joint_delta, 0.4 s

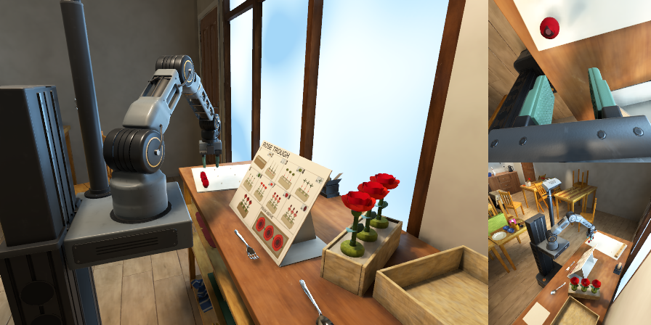R joints -56 44 88 0 49 156, 351 426 135, -1 -1 -100, 98 -18 0, 45. Torso joints 577. Base. Camera 86 -757 500, 32 90 -28, 94 -34 0

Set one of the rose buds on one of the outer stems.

R462591425503481534500 B500500500
